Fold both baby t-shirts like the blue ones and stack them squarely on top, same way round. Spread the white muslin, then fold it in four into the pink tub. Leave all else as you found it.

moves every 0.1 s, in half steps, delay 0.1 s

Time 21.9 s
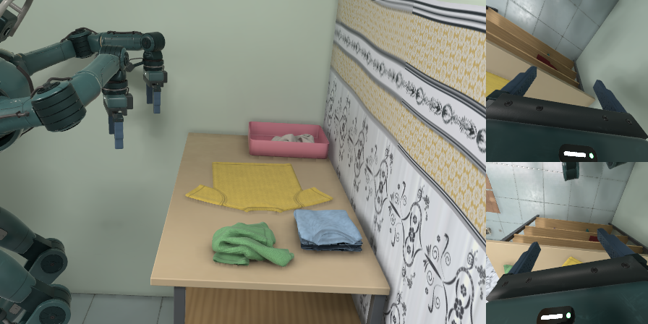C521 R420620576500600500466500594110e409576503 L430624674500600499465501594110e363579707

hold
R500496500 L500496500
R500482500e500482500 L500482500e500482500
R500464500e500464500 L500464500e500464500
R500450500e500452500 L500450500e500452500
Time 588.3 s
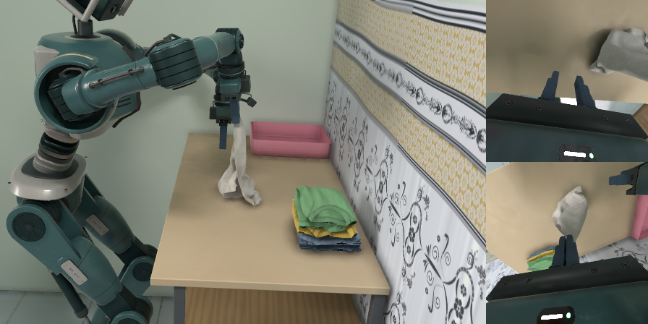C521 R499600578516597519510480597001e468548497 L490640631500599486501486401031e455584704

R506460510504504491500e490476506
R506460510504504491500
R506460510505504492500
R506460510506508494500
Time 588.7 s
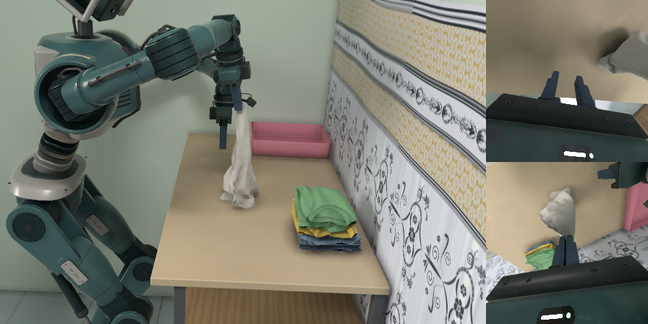C521 R501593580522596520511477597001e466545498 L490640631500599486501486401031e455584704

R506462510507512496500
R506462510510514496500
R506462510511516498500
R505462509511516498500
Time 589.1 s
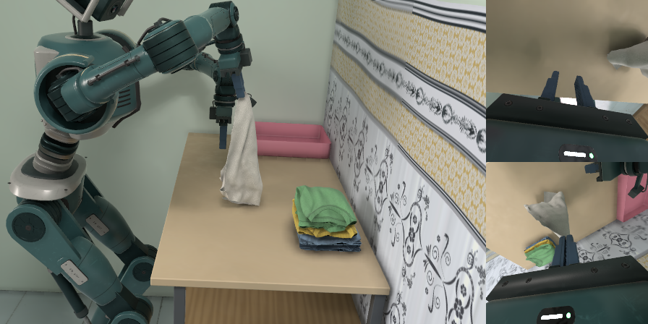C521 R502585582526594523518472594001e465542499 L490640631500599486501486401031e455584704

R504462510509514499500
R506462510508514498500
R506462510510516496500
R505462509510516496500e489480505
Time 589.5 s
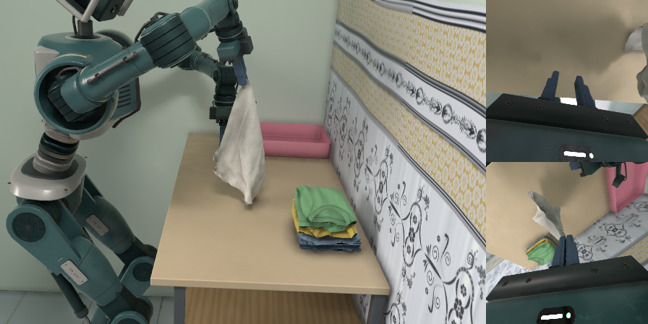C521 R503577584530592526527465590001e464539500 L490640631500599486501486401031e455584704

R505462509511516498500
R505462509511516498500
R506464510510514496500
R506464510510514496500
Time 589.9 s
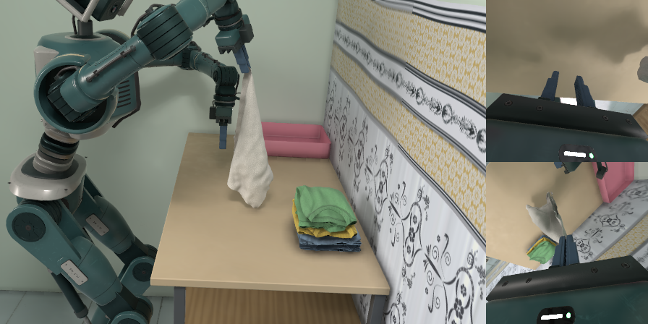C521 R504569586535589529537459583001e462536501 L490640631500599486501486401031e455584704

R505464509510516496500
R507464507511516498500
R507466507509514499500
R503480505504508500500
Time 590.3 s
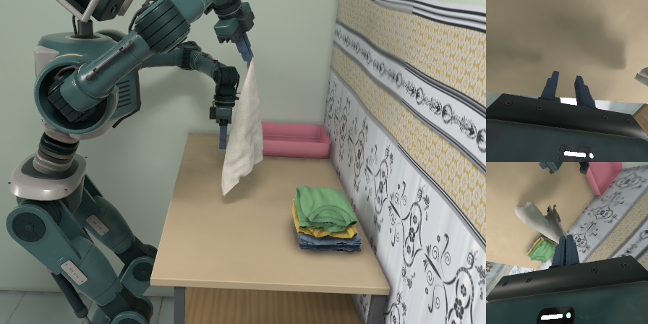C521 R506561588540586531545452576001e461533502 L490640631500599486501486401031e455584704

hold
hold
hold
hold
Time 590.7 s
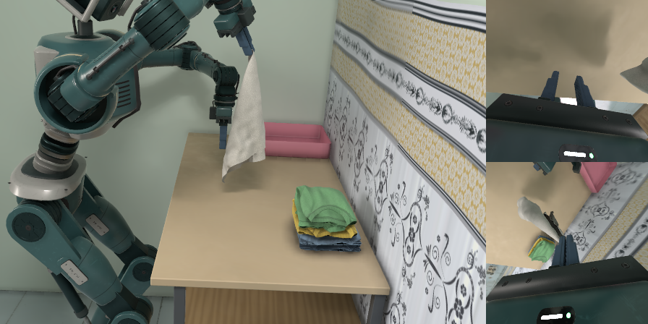C521 R506559588541586531547451573001e461532503 L490640631500599486501486401031e455584704

hold
hold
hold
hold
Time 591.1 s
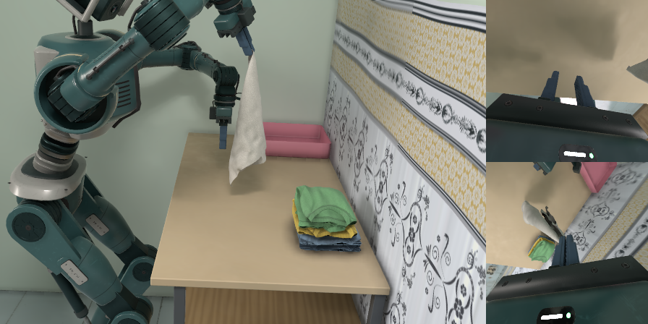C521 R506559588541586531547451573001e461532503 L490640631500599486501486401031e455584704

hold
hold
hold
hold
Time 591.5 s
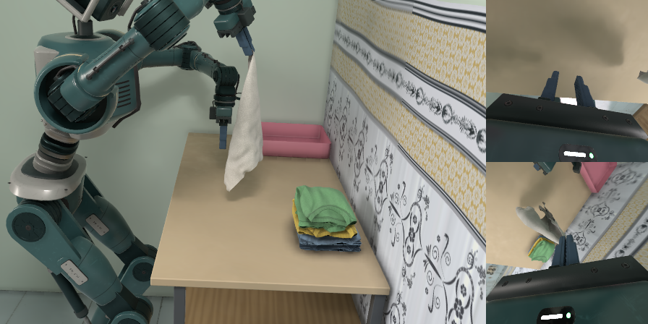C521 R506559588541586531547451573001e461532503 L490640631500599486501486401031e455584704

hold
hold
hold
hold
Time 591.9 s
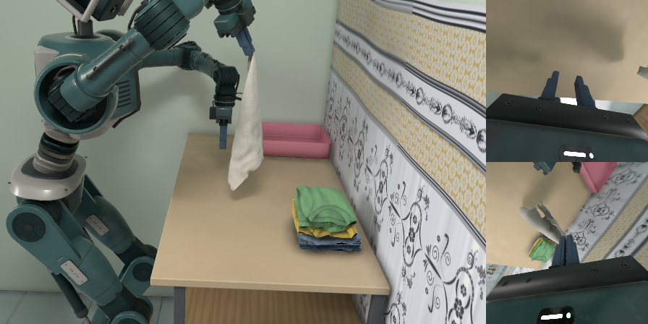C521 R506559588541586531547451573001e461532503 L490640631500599486501486401031e455584704

hold
hold
hold
hold
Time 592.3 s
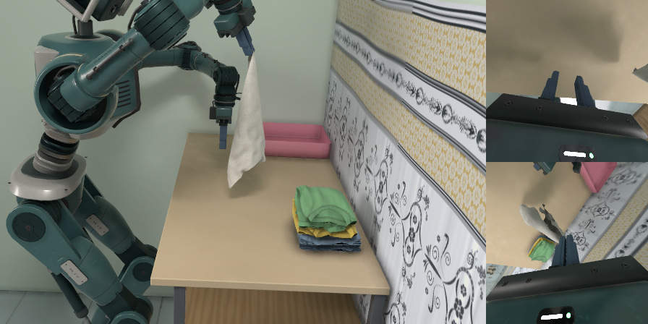C521 R506559588541586531547451573001e461532503 L490640631500599486501486401031e455584704

hold
hold
hold
hold
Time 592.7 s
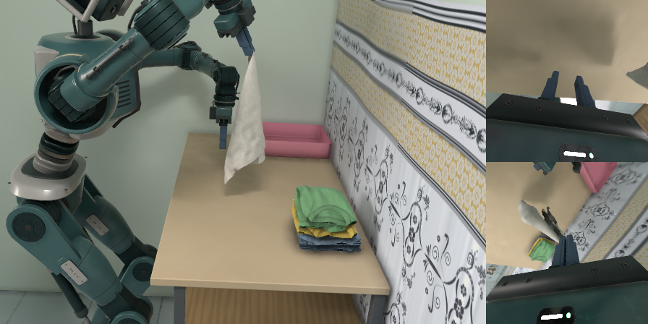C521 R506559588541586531547451573001e461532503 L490640631500599486501486401031e455584704

hold
hold
hold
hold
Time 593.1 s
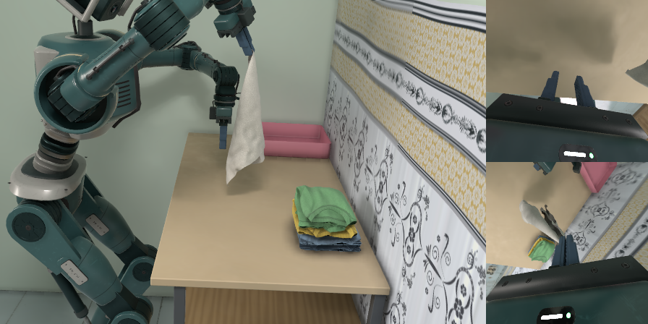C521 R506559588541586531547451573001e461532503 L490640631500599486501486401031e455584704

hold
hold
hold
hold
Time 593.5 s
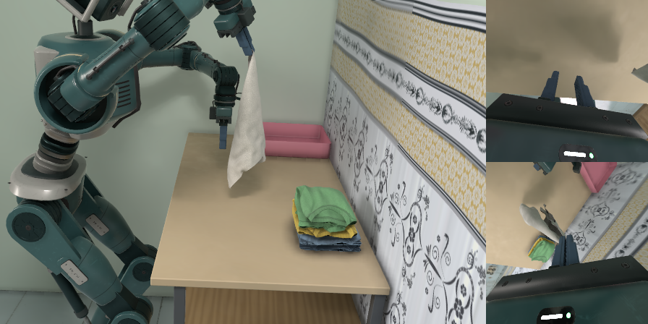C521 R506559588541586531547451573001e461532503 L490640631500599486501486401031e455584704

hold
hold
hold
hold
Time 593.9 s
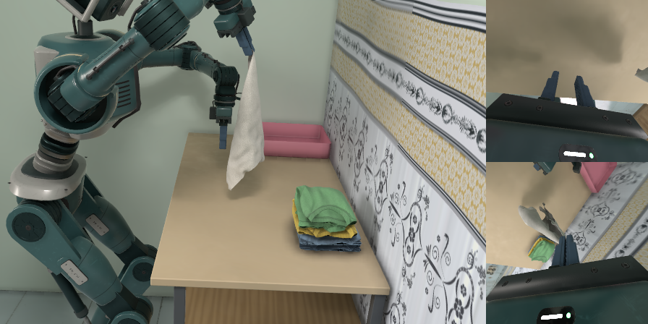C521 R506559588541586531547451573001e461532503 L490640631500599486501486401031e455584704

hold
hold
hold
hold
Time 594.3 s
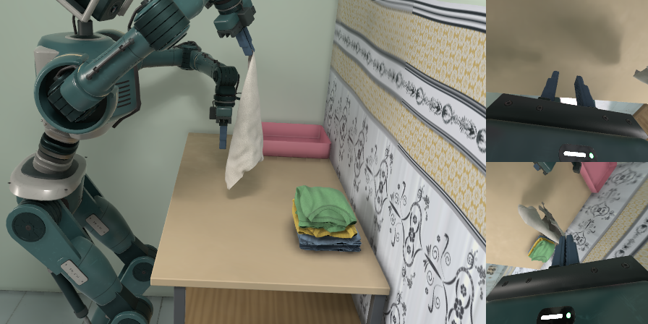C521 R506559588541586531547451573001e461532503 L490640631500599486501486401031e455584704

hold
hold
hold
hold
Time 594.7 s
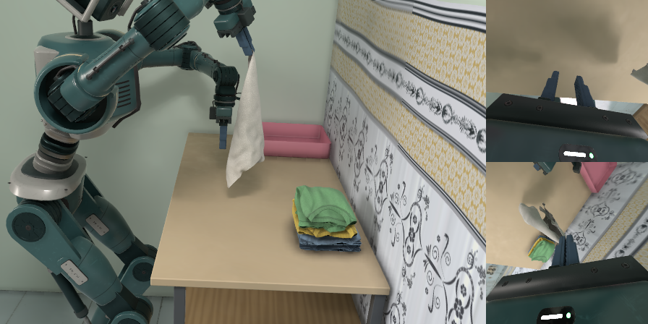C521 R506559588541586531547451573001e461532503 L490640631500599486501486401031e455584704

hold
hold
hold
hold
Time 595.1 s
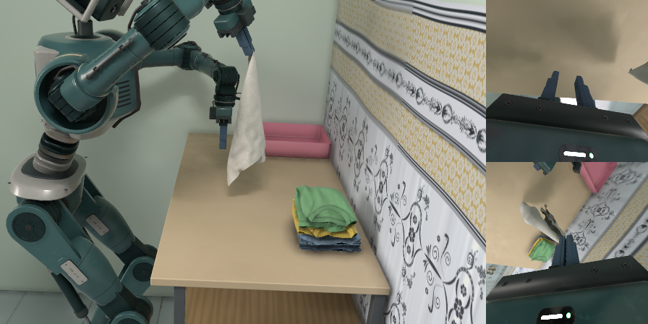C521 R506559588541586531547451573001e461532503 L490640631500599486501486401031e455584704

hold
hold
hold
hold
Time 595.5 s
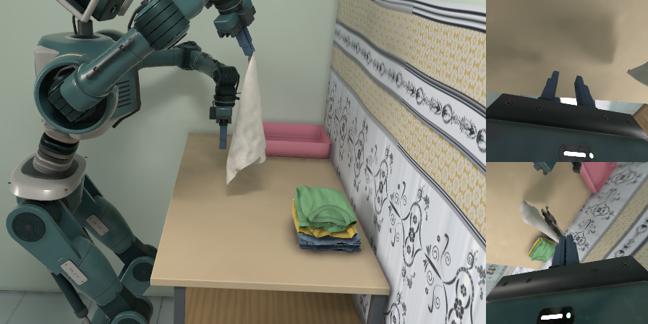C521 R506559588541586531547451573001e461532503 L490640631500599486501486401031e455584704

hold
hold
L500490496499500494500
L500480488498498485500
L501474486497498480500
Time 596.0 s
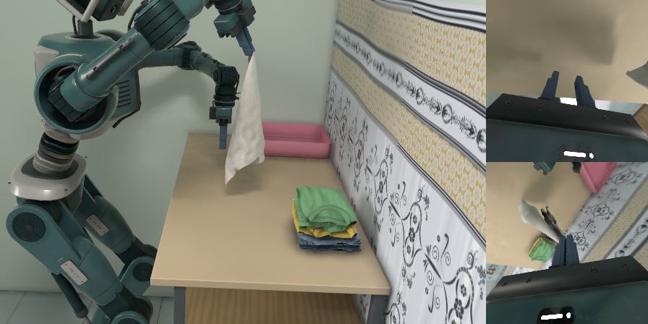C521 R506559588541586531547451573001e461532503 L490640630501599486501486401031e455584705

L501474486499496479500
L501474486497496480500
L500476484498498482500
L500476484498498482500
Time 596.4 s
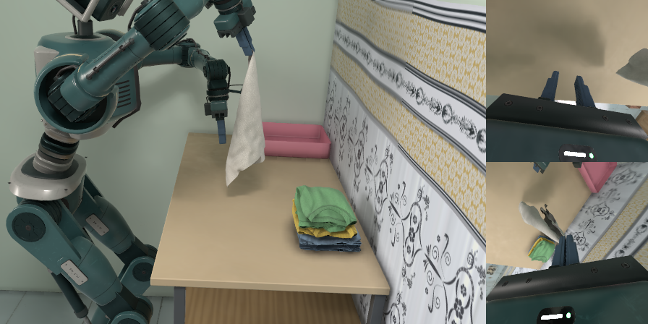C521 R506559588541586531547451573001e461532503 L490634627516598485501485401031e454582705

L501476483499496479500
L501476483497496480500
L498478482498498482500
L498478482498498482500e508486490
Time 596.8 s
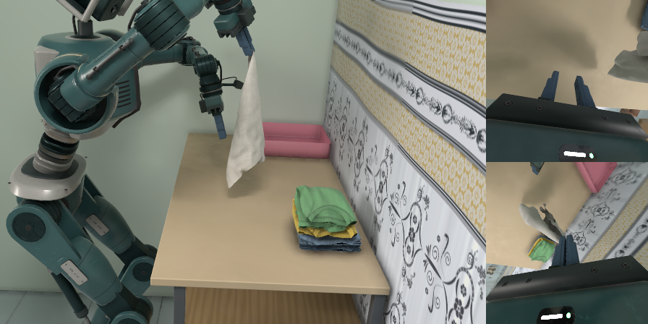C521 R506559588541586531547451573001e461532503 L490629623531594484501483401031e455580704

L501478483499496479497
L501480483497496480500
L502480480498498482500
L505478481498498482500
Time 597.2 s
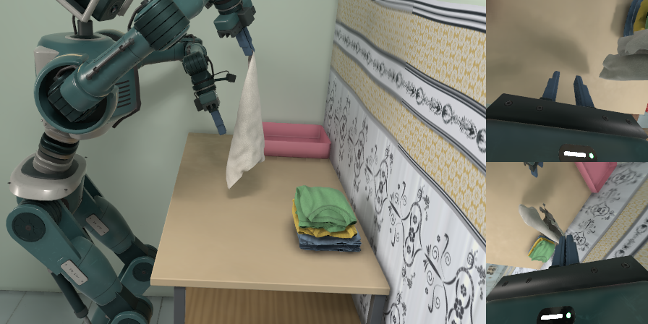C521 R506559588541586531547451573001e461532503 L490624620544588484501482402028e458578702

L506478480499496479500
L508480479499496479500
L510480478498496482500
L511480479498496482500
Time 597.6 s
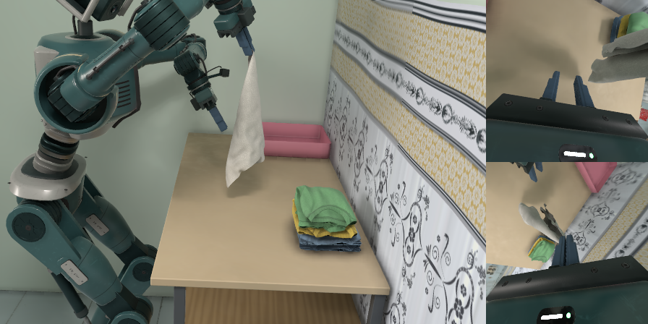C521 R506559588541586531547451573001e461532503 L492620615556581485501481402028e461576698

L511480479498496482497
L511482477497496480500
L513482476497496480500
L513482476498498482500
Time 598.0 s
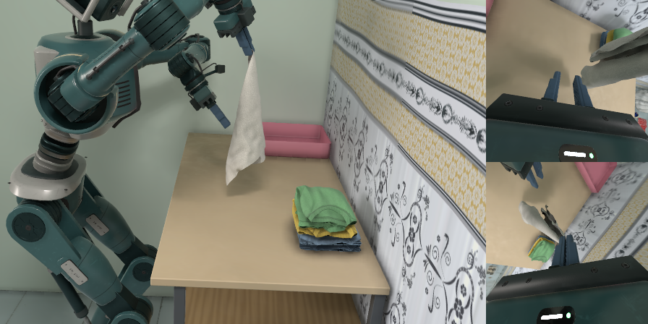C521 R506559588541586531547451573001e461532503 L494616611566574486502480402025e464576694

L514482477498498482500
L509488485500498488500
hold
hold
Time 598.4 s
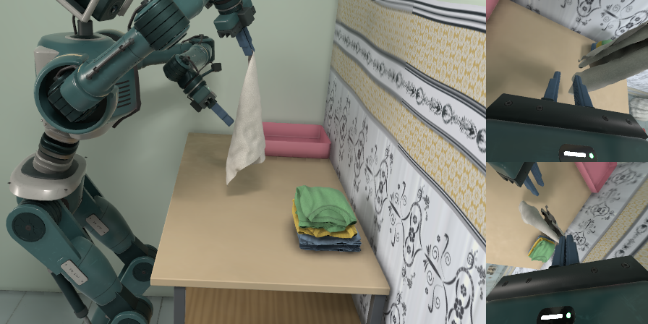C521 R506559588541586531547451573001e461532503 L497613607574566487501479402025e468575688

hold
hold
hold
hold
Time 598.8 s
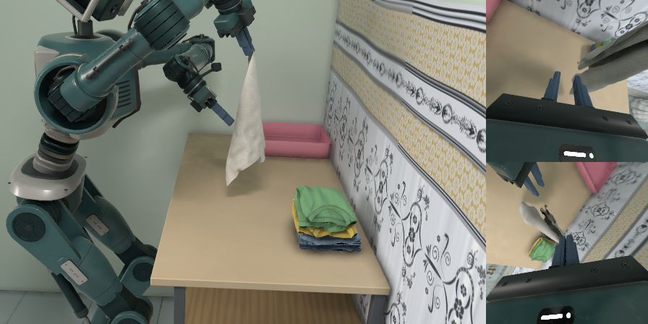C521 R506559588541586531547451573001e461532503 L497613607574566487501479402025e468575688

hold
hold
hold
hold
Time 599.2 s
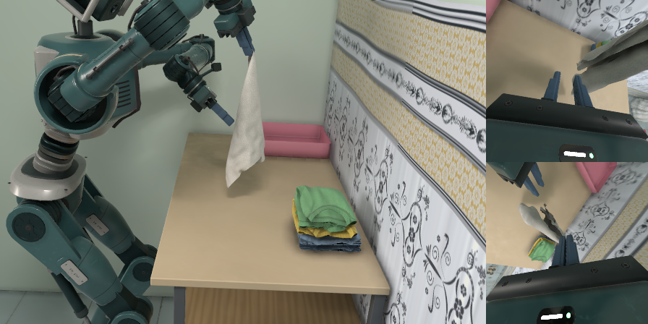C521 R506559588541586531547451573001e461532503 L497613607574566487501479402025e468575688

hold
hold
hold
hold
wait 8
